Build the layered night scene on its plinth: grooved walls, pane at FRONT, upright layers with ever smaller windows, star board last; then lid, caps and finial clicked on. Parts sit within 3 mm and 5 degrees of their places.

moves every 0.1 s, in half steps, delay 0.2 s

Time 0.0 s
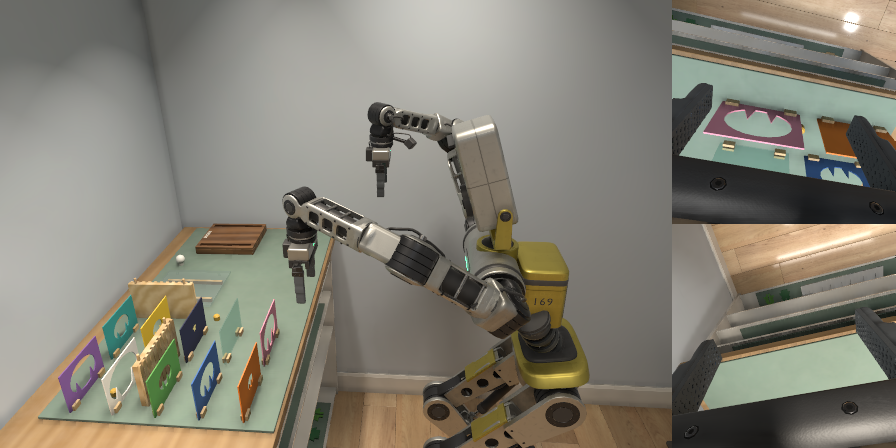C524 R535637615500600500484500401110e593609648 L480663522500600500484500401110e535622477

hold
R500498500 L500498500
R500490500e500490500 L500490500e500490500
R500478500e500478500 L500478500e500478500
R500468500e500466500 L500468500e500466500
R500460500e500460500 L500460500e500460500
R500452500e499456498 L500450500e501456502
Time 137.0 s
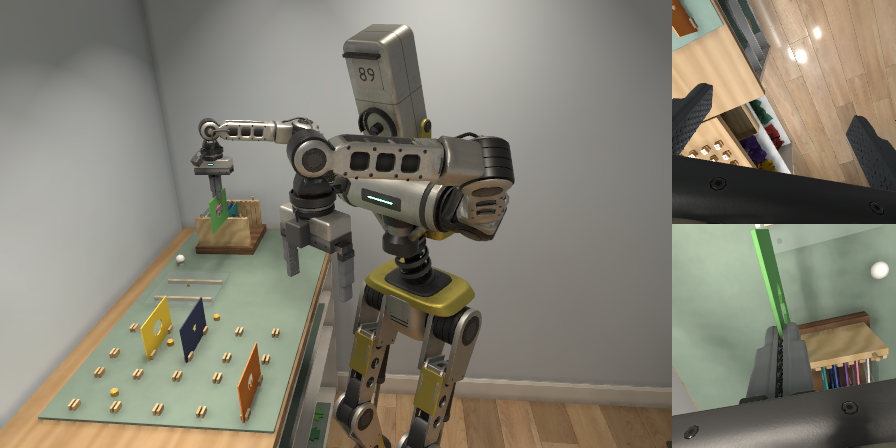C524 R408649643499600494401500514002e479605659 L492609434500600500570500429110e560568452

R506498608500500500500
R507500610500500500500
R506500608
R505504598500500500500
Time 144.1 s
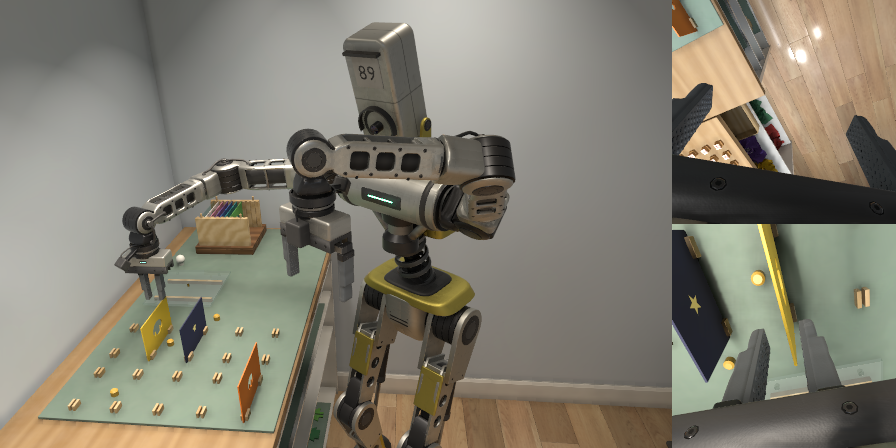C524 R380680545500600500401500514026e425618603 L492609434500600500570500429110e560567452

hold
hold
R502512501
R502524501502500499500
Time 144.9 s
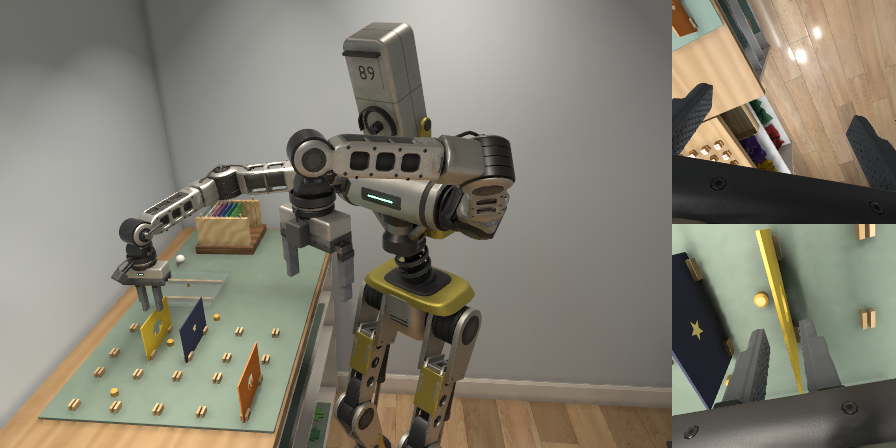C524 R380686541500600500401500514026e425620597 L492609434500600500570500429110e560567452

R500512500
hold
hold
R500500500500498500474
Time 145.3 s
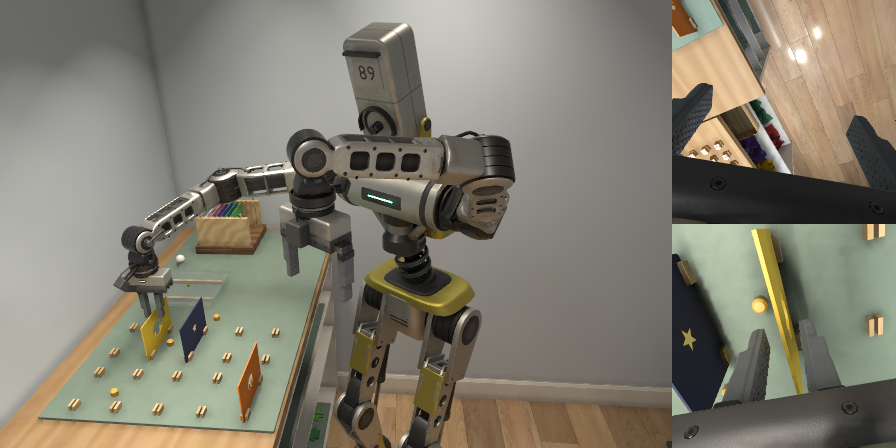C524 R380690541500600500401500514026e425622596 L492609434500600500570500429110e560567452

hold
hold
hold
R500496500
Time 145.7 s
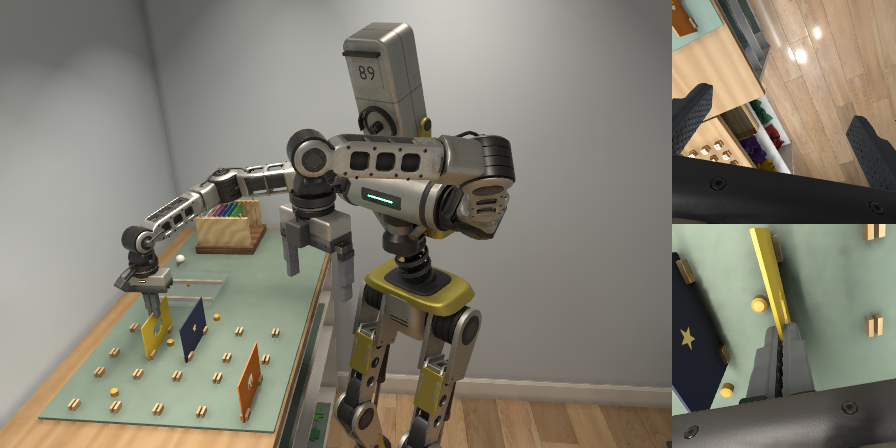C524 R380690541500600500401500513002e425622596 L492609434500600500570500429110e560567452

R500480500
R500460500
R502434506
R505418517
R510422545
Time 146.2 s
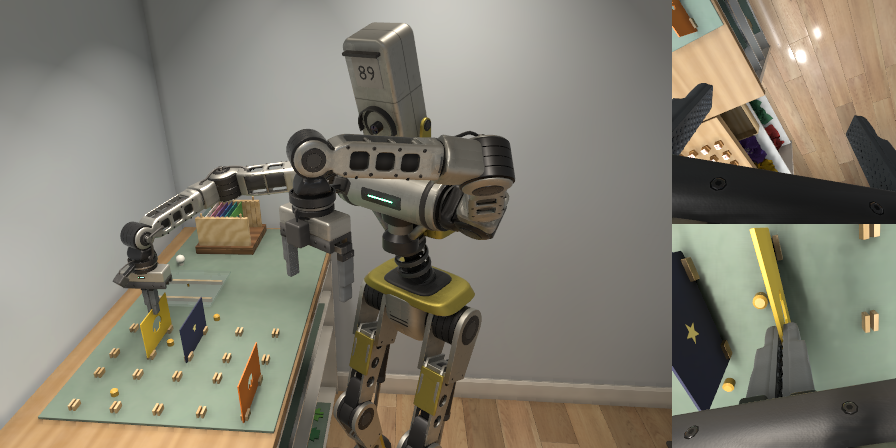C524 R380686541500600500401500513002e425621597 L492609434500600500570500429110e560567452

R517436572
R520452590498502501500
R523466595
R524478599
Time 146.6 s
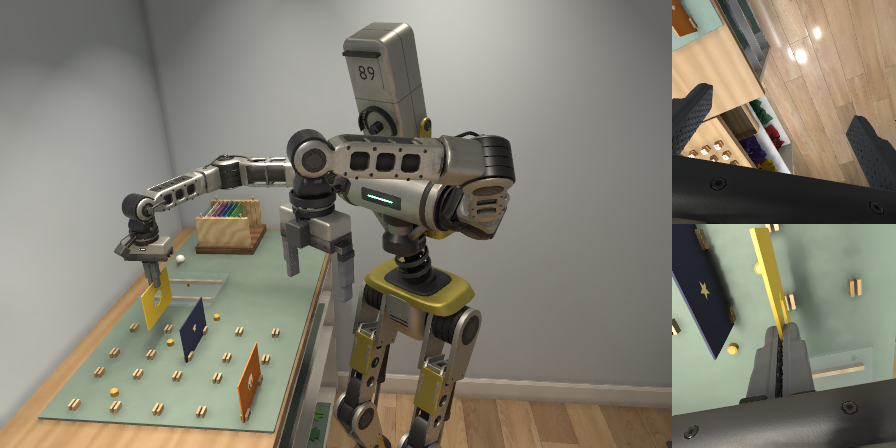C524 R382670550500600500401500513002e426615607 L492609434500600500570500429110e560567452

R523482602499498498500
R523484602
R523484602
R525486601498502501500
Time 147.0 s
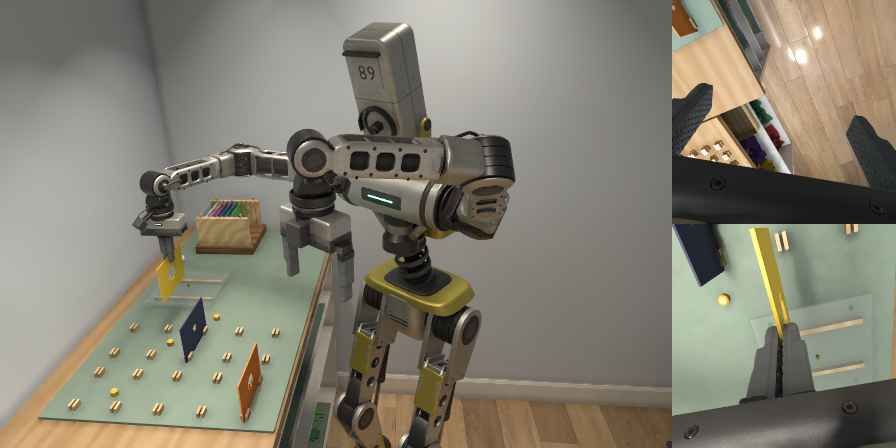C524 R387664571499600499401500514002e435614626 L492609434500600500570500429110e560567452

R524484599
R523484602e559502557
R523484602499500498500e559506550
R525486601e560506546
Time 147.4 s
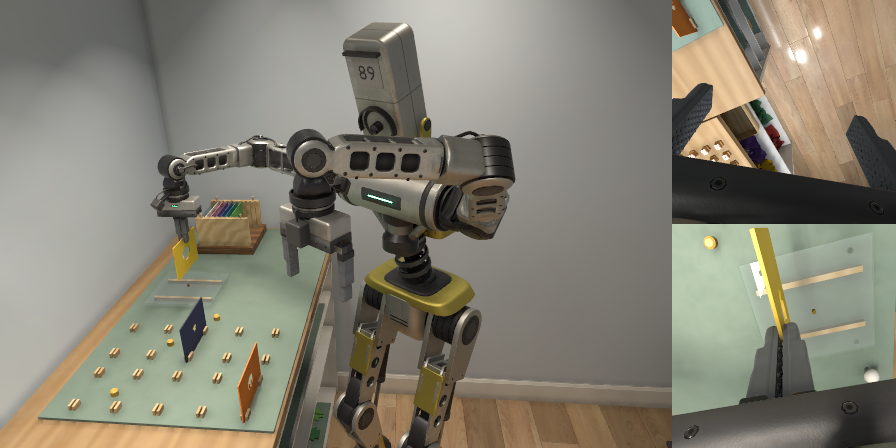C524 R392661593499600498401499514002e447613642 L492609434500600500570500429110e560567452

R522484600498500501500e560502540
R523484602e557502535
R523484602e555506527
R523486602500500500500e550506524
